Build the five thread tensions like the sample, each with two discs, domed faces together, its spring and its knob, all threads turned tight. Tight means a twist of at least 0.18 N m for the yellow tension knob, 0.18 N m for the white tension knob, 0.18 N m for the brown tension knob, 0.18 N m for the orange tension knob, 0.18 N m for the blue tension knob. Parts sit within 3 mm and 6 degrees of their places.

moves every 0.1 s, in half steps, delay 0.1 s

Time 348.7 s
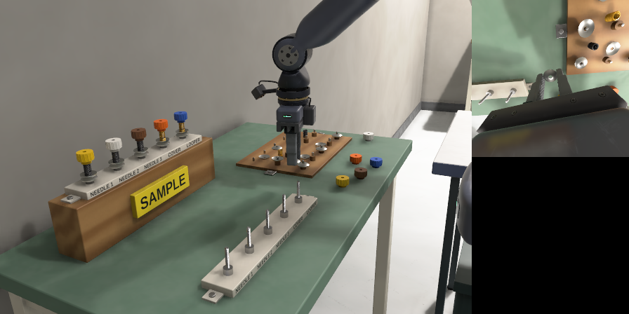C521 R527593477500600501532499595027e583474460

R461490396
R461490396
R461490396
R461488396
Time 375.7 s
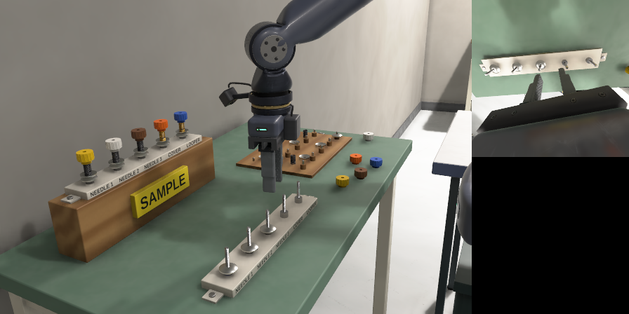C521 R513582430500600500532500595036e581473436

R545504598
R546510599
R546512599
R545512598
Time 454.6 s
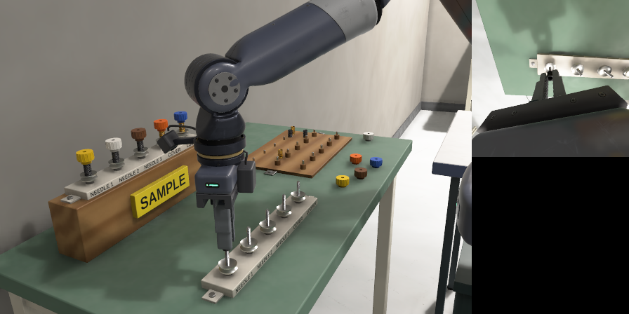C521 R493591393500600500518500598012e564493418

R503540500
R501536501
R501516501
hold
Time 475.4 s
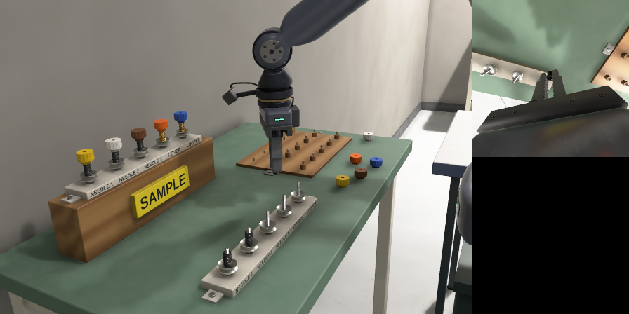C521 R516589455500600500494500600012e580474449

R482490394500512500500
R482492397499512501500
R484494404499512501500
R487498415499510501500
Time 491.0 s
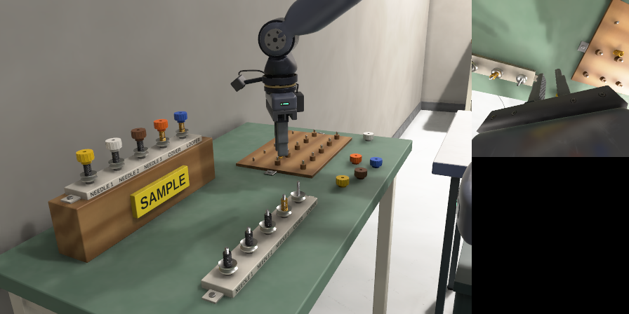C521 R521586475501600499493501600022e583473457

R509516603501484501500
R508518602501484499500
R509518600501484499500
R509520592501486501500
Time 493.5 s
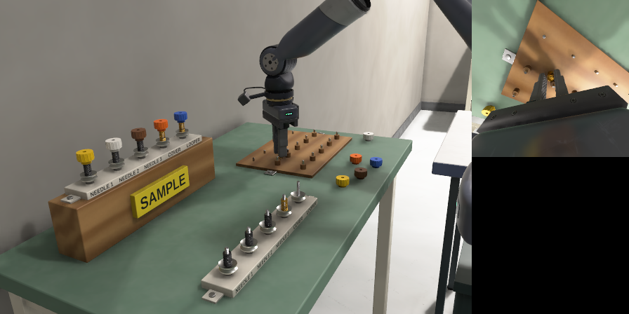C521 R524603516500600500470501595014e576488480

hold
R501498499
R501498499501500501495
hold
R503498500500500500500
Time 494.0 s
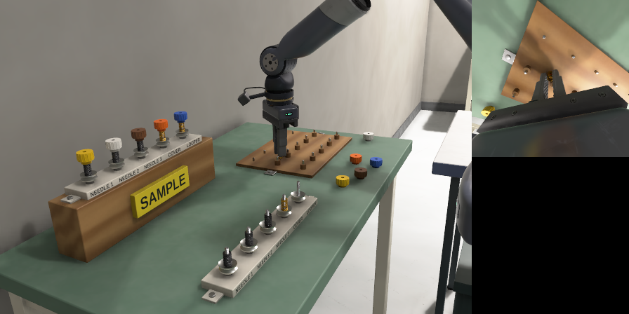C521 R523602516500600500470500595012e577488480

hold
R503498500
R501490499
R503480494
R504462473500506500500
R504452446500514500500
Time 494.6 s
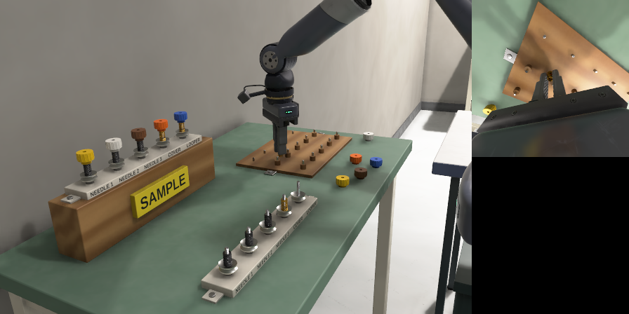C521 R524601515500600500470500595012e577487479

R504456418500518500500
R505470399500516500500
R506480392500516500500
R506484392499516501500
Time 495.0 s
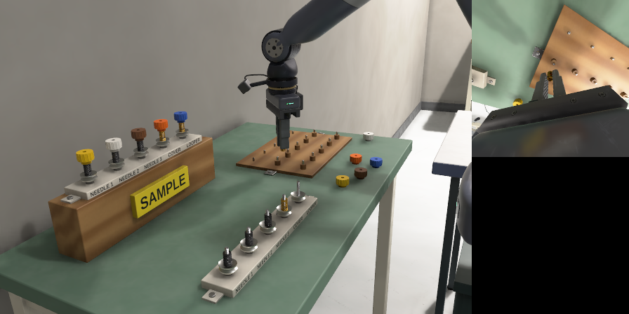C521 R524592499500600501480499598012e581478469

R506484392497516500500
R506484392499518499500
R506486392499518499500
R506486392499516501500
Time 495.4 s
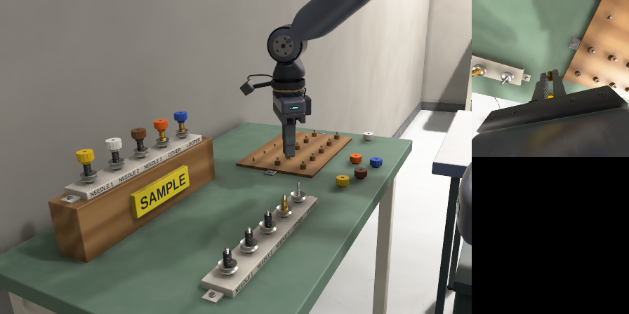C521 R525589476501600500493500600012e584472457

R506490401499516501500
R505494414499516501500
R503504439499512499500
R502508463499508499500
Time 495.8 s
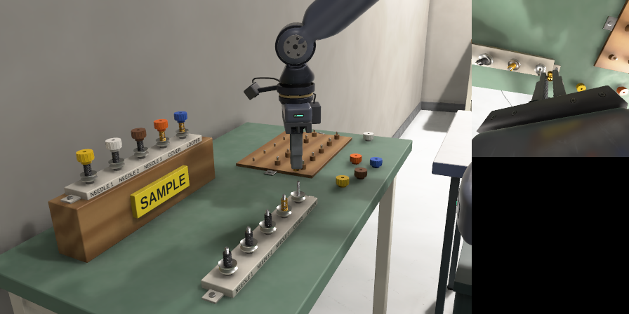C521 R526587455500600501506499600012e587469447

R501508484
hold
hold
hold
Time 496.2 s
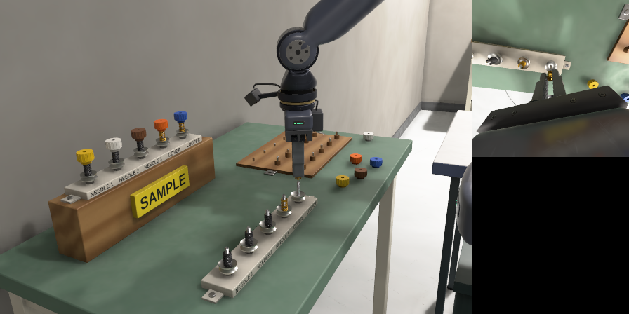C521 R526588449501600500509500600012e586470445

hold
hold
R503498503
hold
hold
R501500501
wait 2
R504502501
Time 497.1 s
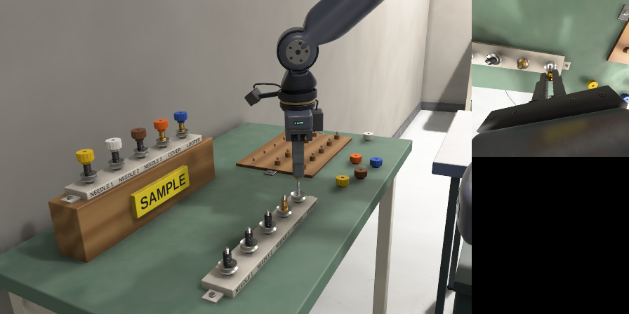C521 R526589450501600500509500600012e586470445

R504506501
R504508501
R503510500
hold
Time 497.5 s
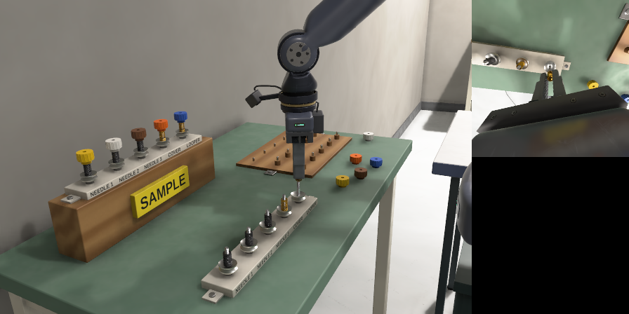C521 R527590450501600500509500600012e585470445

hold
hold
R501520501
R501540501
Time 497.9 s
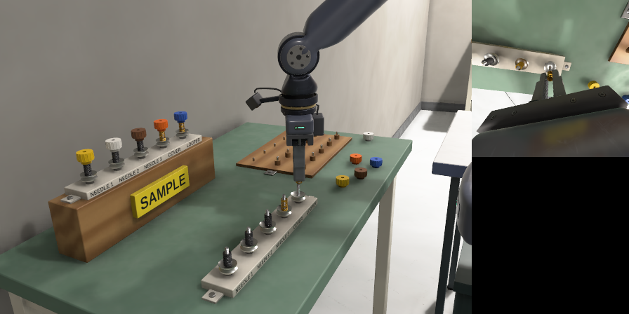C521 R527591450501600500509500600012e585471445

R501536501
R503516500
R503504500
R501500501500500503510
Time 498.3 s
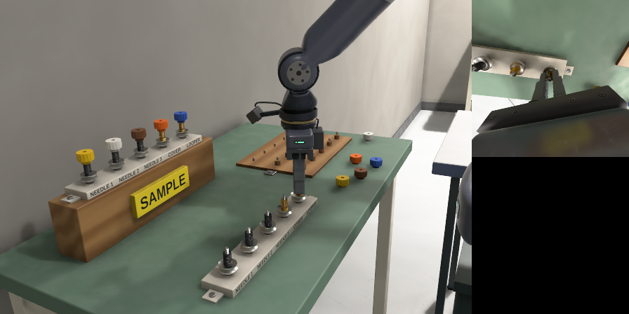C521 R527597450501600500509500600012e581473446

hold
R501498501500500500500
hold
hold
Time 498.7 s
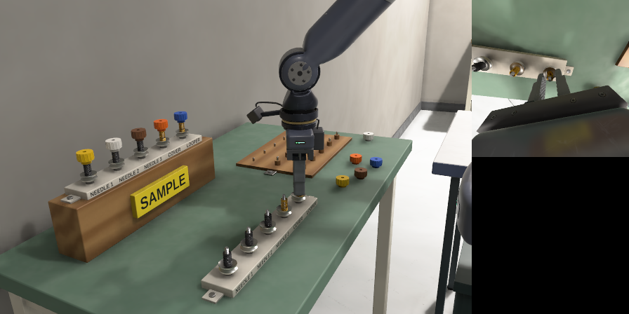C521 R527597450500600500509500600022e581473446

hold
R503482500
R506464503500498500500
R514450511500480500500
R526452522500460500500
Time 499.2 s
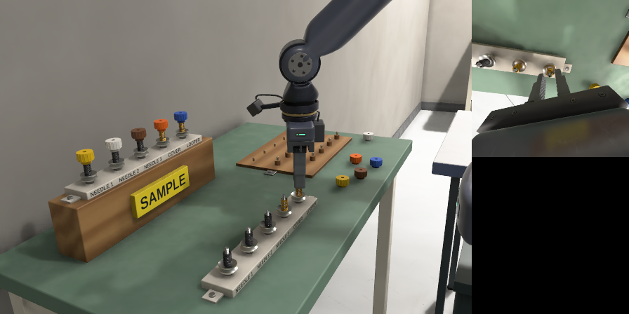C521 R527593450500600500507500600022e583472445

R539468534500436500500
R550490543500418500513
R552506547500412500500
R553516545501412499500
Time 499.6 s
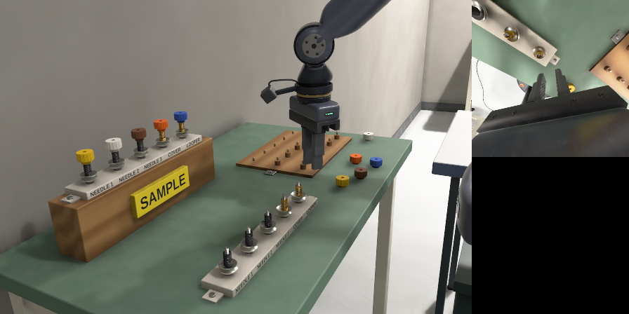C521 R536587458500600500457500590027e592467448

R552520544501412499500
R551522546500412500500
R551524546500414500500
R548526543503420500500
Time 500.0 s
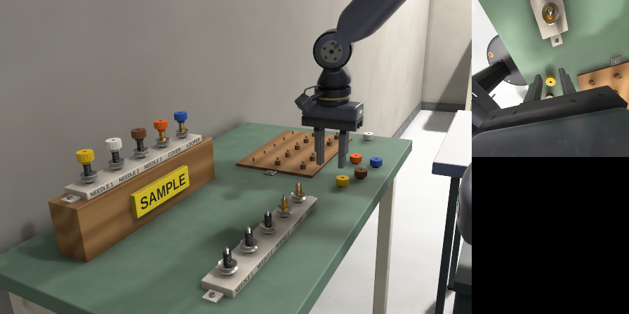C521 R546592468500600499411500547035e595466452

R536526532503438500500
R523522519500460500500
R513514510500480500500
hold
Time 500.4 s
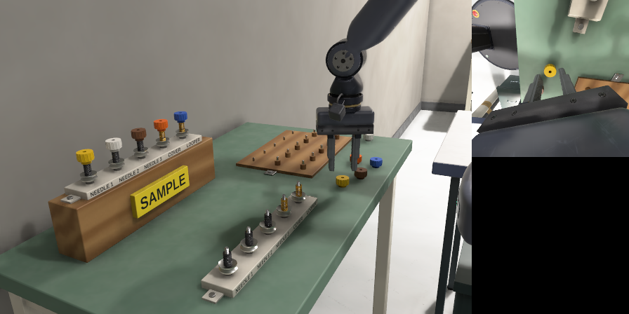C521 R553597473500600500400500508035e595466457

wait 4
R500498500
hold
hold
R500500500
hold
R501504499
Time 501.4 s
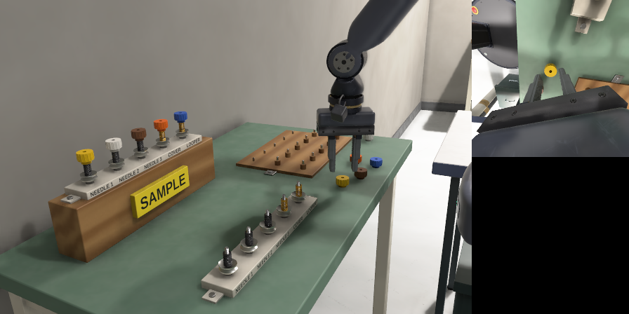C521 R553597473500600500400500507035e595467457

R501530499
R500556500
R501548501
R501524501
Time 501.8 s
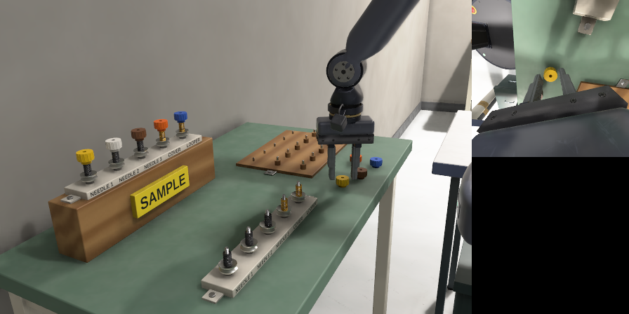C521 R553604473500600500400500507035e589470459

hold
R501504499500500500484
hold
R500504500
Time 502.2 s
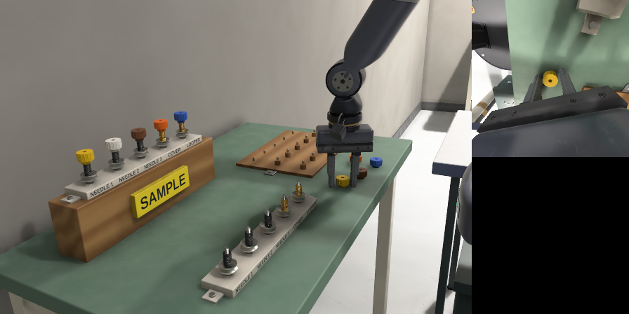C521 R553607473500600500400500507033e587471460

hold
hold
R500504500500500500493
R500504500500500500504
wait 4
R500494500
R499482499500496500500
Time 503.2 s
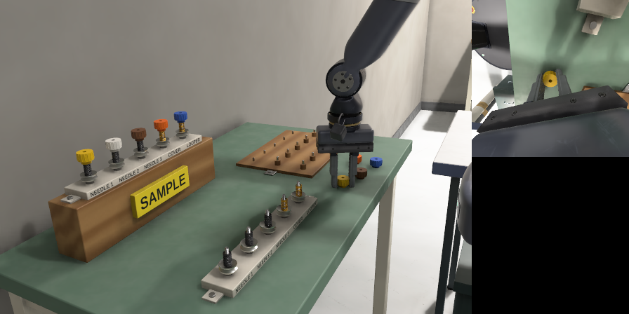C521 R553607473500600500400500507025e587471460

R493452490500478500500
R484428476500460500500
R465430453500452500500
R449448429500450500500
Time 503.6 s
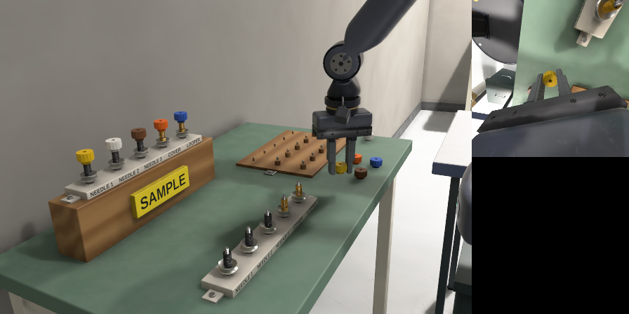C521 R550596470500600500401500487025e593467456

R437472415500450500500
R434486412499450501500
R433494411497450500500
R433496411497452500500
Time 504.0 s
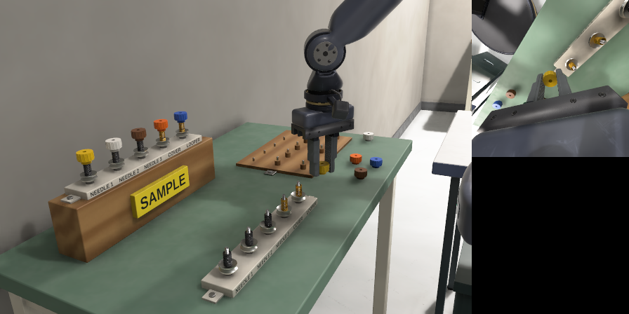C521 R537590452500600501412501452025e592466446

R433498408499450501500
R436496411499450501500
R433496411500450500500
R434496412500452500500
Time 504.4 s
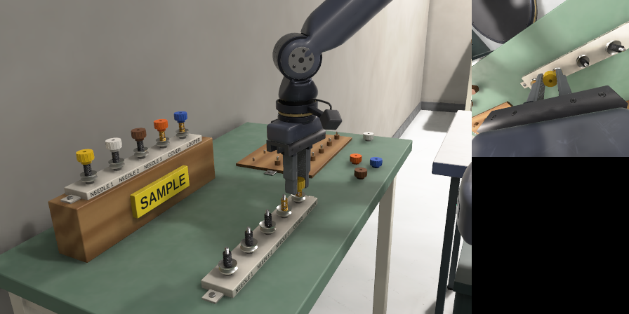C521 R522589432500600500436501423025e584471438

R434496412499450501500
R434496412499450501500
R434496412499452501500
R434496412499450501500
